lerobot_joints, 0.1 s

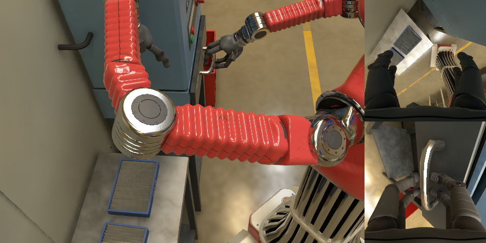R joints 74 28 -90 87 55 -38 26, 645 6 882, 50 50 -70, 50 50 71, 14, tips 18 -14 146, 18 16 147, -18 16 147, -18 -16 147. L joints 135 57 -117 92 -68 99 -58, 492 377 1170, 0 0 -100, 0 -100 0, 126, tips 18 74 147, 18 -74 147, -18 -74 147, -18 74 147. Torso joints 446. Camera -158 667 1817, 53 -33 -78, -61 -79 -9
{"right_j1.pos": 74.5, "right_j2.pos": 27.7, "right_j3.pos": -89.9, "right_j4.pos": 87.5, "right_j5.pos": 55.3, "right_j6.pos": -38.3, "right_j7.pos": 26.1, "right_grip.pos": 11, "right_thumb_x.pos": 18.4, "right_thumb_y.pos": -14.2, "right_thumb_z.pos": 146.5, "right_index_x.pos": 18.4, "right_index_y.pos": 15.5, "right_index_z.pos": 146.6, "right_middle_x.pos": -18.4, "right_middle_y.pos": 15.5, "right_middle_z.pos": 146.6, "right_ring_x.pos": -18.4, "right_ring_y.pos": -15.5, "right_ring_z.pos": 146.6, "left_j1.pos": 134.7, "left_j2.pos": 56.8, "left_j3.pos": -116.6, "left_j4.pos": 92.5, "left_j5.pos": -67.9, "left_j6.pos": 98.5, "left_j7.pos": -57.9, "left_grip.pos": 100, "left_thumb_x.pos": 18.4, "left_thumb_y.pos": 74.0, "left_thumb_z.pos": 146.6, "left_index_x.pos": 18.4, "left_index_y.pos": -74.1, "left_index_z.pos": 146.5, "left_middle_x.pos": -18.4, "left_middle_y.pos": -74.1, "left_middle_z.pos": 146.5, "left_ring_x.pos": -18.4, "left_ring_y.pos": 74.1, "left_ring_z.pos": 146.5, "t1.pos": 445.8}

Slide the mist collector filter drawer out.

{"right_j1.pos": 74.5, "right_j2.pos": 27.7, "right_j3.pos": -89.9, "right_j4.pos": 87.6, "right_j5.pos": 55.2, "right_j6.pos": -38.4, "right_j7.pos": 26.2, "right_grip.pos": 4, "right_thumb_x.pos": 18.4, "right_thumb_y.pos": -9.2, "right_thumb_z.pos": 146.5, "right_index_x.pos": 18.4, "right_index_y.pos": 10.5, "right_index_z.pos": 146.6, "right_middle_x.pos": -18.4, "right_middle_y.pos": 10.5, "right_middle_z.pos": 146.6, "right_ring_x.pos": -18.4, "right_ring_y.pos": -10.5, "right_ring_z.pos": 146.6, "left_j1.pos": 134.7, "left_j2.pos": 56.8, "left_j3.pos": -116.6, "left_j4.pos": 92.5, "left_j5.pos": -67.9, "left_j6.pos": 98.5, "left_j7.pos": -57.9, "left_grip.pos": 100, "left_thumb_x.pos": 18.4, "left_thumb_y.pos": 74.0, "left_thumb_z.pos": 146.6, "left_index_x.pos": 18.4, "left_index_y.pos": -74.1, "left_index_z.pos": 146.5, "left_middle_x.pos": -18.4, "left_middle_y.pos": -74.1, "left_middle_z.pos": 146.5, "left_ring_x.pos": -18.4, "left_ring_y.pos": 74.1, "left_ring_z.pos": 146.5, "t1.pos": 445.8}
